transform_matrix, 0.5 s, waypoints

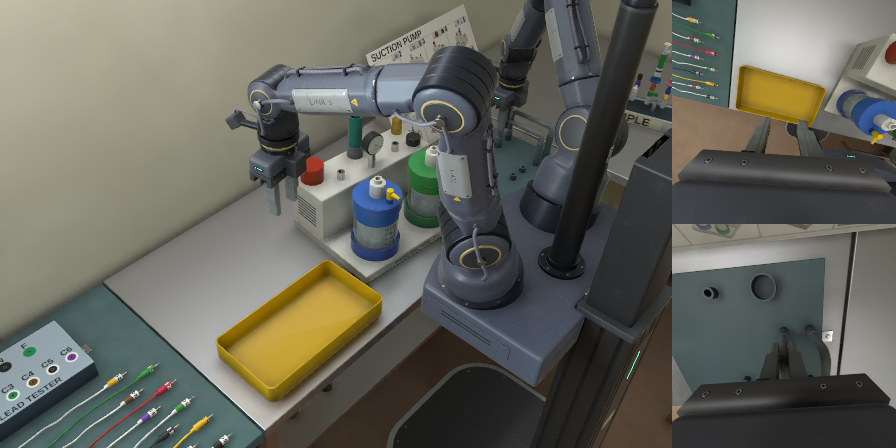R 390 -448 74, 0 0 -100, 0 -100 0, 12. L 350 376 324, -1 0 -100, 17 -99 0, 39. Base. Camera -383 999 1121, 52 -54 -66, -72 -70 0
right matrix: 1.000 0.003 -0.002 0.390 0.003 -1.000 0.003 -0.448 -0.002 -0.003 -1.000 0.074; gripper: 0.012
left matrix: 0.985 0.171 -0.006 0.350 0.171 -0.985 -0.002 0.376 -0.007 0.000 -1.000 0.324; gripper: 0.039
base: 0.000 0.000 0.000

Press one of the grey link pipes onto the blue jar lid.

right matrix: 1.000 0.012 0.000 0.390 0.012 -1.000 0.003 -0.448 0.000 -0.003 -1.000 0.099; gripper: 0.000
left matrix: 0.985 0.171 -0.006 0.350 0.171 -0.985 -0.002 0.377 -0.007 0.001 -1.000 0.324
base: 0.000 0.001 0.001
